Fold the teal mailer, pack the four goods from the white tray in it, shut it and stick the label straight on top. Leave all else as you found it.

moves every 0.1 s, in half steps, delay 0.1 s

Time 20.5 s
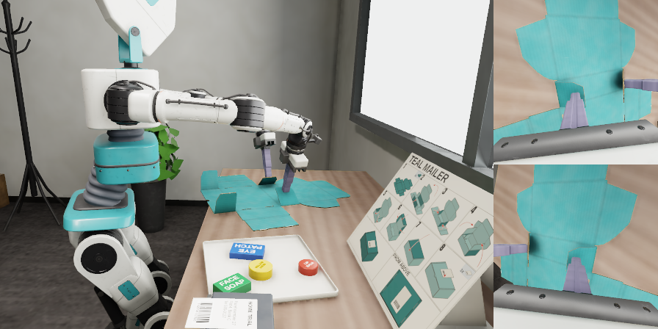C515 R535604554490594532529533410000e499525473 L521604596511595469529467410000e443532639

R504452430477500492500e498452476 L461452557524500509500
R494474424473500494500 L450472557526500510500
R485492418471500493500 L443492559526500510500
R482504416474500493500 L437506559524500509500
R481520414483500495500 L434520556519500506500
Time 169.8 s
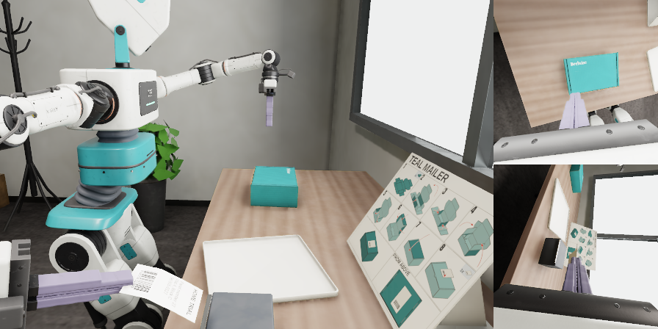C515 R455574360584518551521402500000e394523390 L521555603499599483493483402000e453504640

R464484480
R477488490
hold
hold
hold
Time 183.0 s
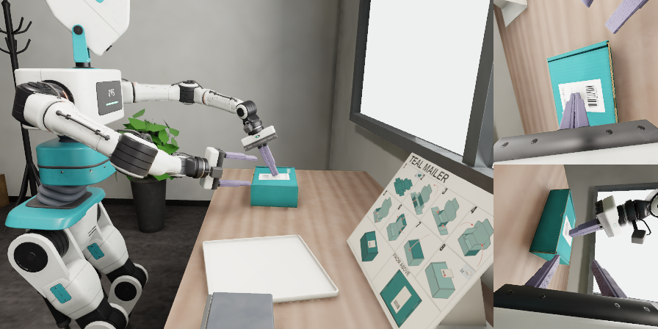C515 R504584540587518547521402499080e436547438 L526596569542590486410544507000e437524622

L458498505
L470516503
L489524500
L499518499
hold
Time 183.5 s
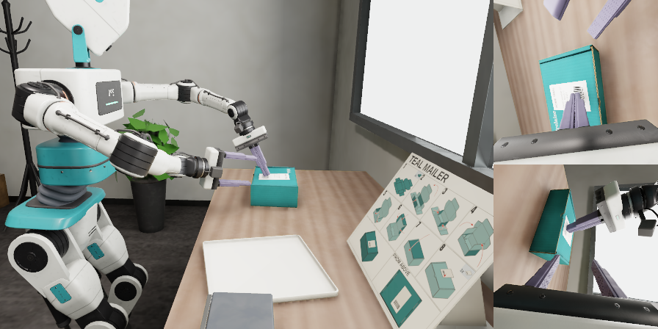C515 R504584540587518547521402499080e436547438 L519597570543589486411544507000e434523628

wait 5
L500504500
L501480501
L502452504500500500540
R500498500 L508434512500500500540e493464507
L514432524500500500540
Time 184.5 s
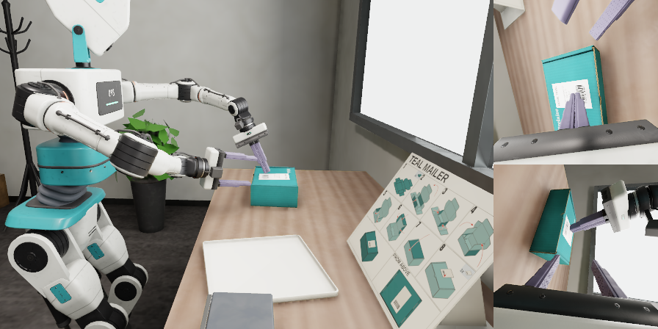C515 R504584540587518547521402499080e436547438 L519592570543589486410544507000e434521628

L518434530500500500540
L517434532500500500540
L517436532500500500540
L517440529500500500537
L511464518
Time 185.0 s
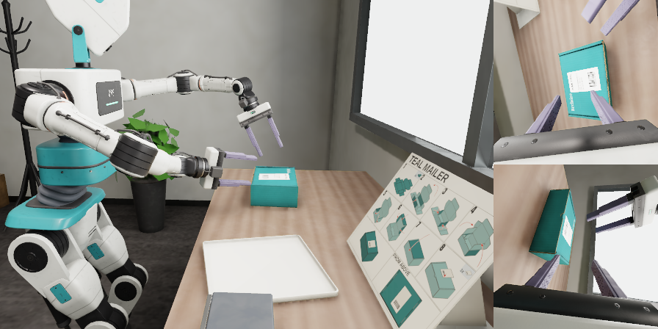C515 R504584540587518547521402499080e436547438 L523573578543589486410544507082e432514630

hold
hold
hold
L500500500
hold
R488488495e501488493
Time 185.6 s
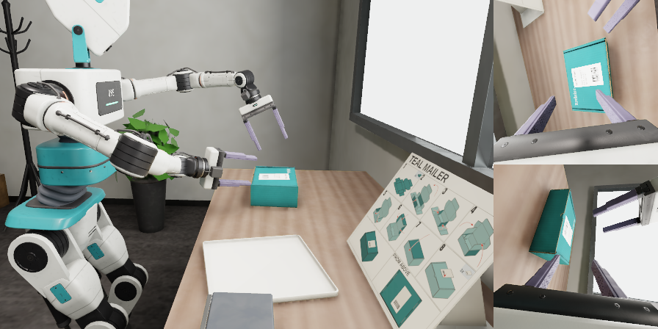C515 R504584540587518547521402499080e436547438 L524569581542590486410544507100e432512630

R468468484e496478478
R455454475e492474468
R451448474e489476465
R461462480e490482472
R483482492
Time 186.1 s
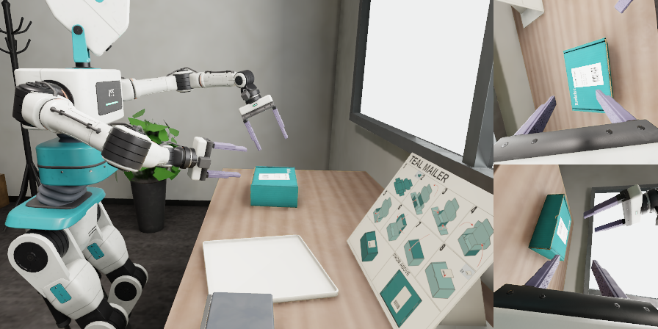C515 R494574534587518547521402499080e434541432 L524569581542590486410544507100e432512630

hold
hold
R500500500
hold
hold
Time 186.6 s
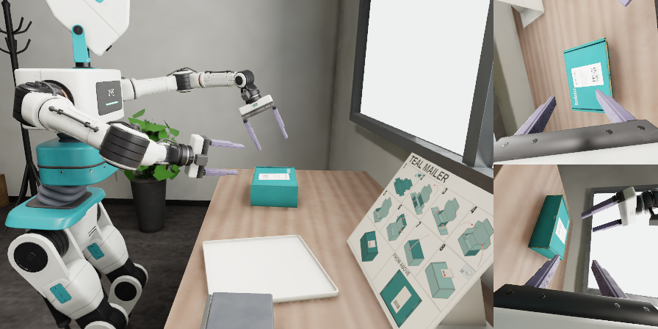C515 R493572534587518546521402499080e434540430 L524569581542590486410544507100e432512630

hold
hold
hold
hold
hold
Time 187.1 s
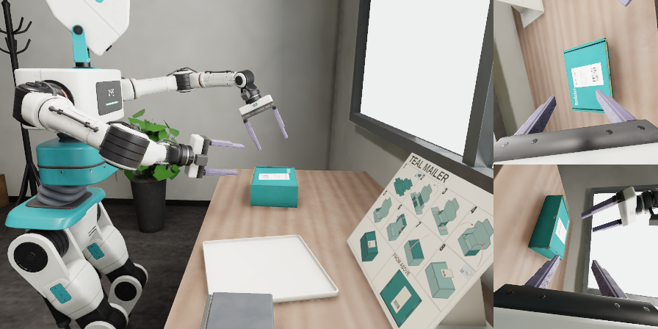C515 R493572534587518547521402499080e434540430 L524569581542590486410544507100e432512630

done
